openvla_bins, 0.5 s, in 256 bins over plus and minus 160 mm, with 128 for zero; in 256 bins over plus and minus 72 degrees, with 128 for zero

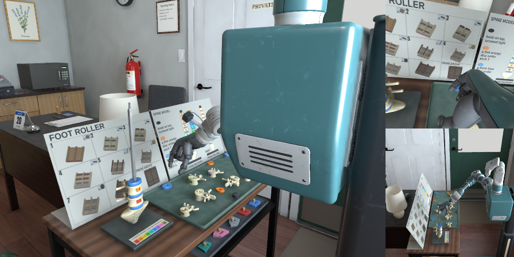R -57 129 926, -37 93 1, -53 -22 82, 35, tips 15 12 124, 15 81 126, 7 44 74, -10 42 64, -21 40 59. Base. Camera 522, -1 -96 -27

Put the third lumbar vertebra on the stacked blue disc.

191 162 150 128 189 144 93 128 128 128 128 128 128 128 128 128 128 127 129 128 128 128 128 128 128
